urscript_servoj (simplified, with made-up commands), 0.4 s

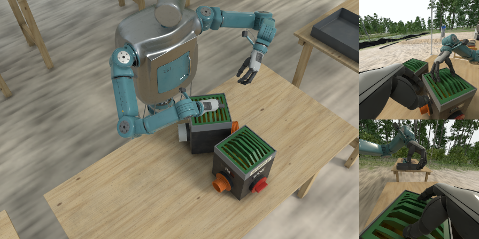R joints 63 28 -37 104 92 -82 12, 444 -34 242, -46 36 -81, 53 84 7, 78, tips 16 1 125, 21 90 126, 4 98 126. L joints 81 60 -50 116 104 -65 33, 457 139 320, -28 -51 -81, -85 53 -4, 24, tips 16 -27 124, 21 -67 126, 4 -66 125. Torso joints 233. Base. Camera 1172 -736 1397, -51 37 -78, 62 78 -3
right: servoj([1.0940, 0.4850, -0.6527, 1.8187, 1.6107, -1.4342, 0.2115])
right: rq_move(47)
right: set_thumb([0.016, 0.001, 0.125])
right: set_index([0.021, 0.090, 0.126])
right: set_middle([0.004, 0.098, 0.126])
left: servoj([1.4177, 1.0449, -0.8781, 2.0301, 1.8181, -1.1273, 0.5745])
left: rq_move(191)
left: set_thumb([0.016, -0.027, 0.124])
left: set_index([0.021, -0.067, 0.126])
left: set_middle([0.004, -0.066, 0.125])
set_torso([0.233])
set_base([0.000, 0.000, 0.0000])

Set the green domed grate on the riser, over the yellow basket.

right: servoj([1.0905, 0.4847, -0.6522, 1.8132, 1.6158, -1.4360, 0.2124])
right: rq_move(44)
right: set_thumb([0.016, 0.000, 0.125])
right: set_index([0.021, 0.091, 0.126])
right: set_middle([0.004, 0.099, 0.126])
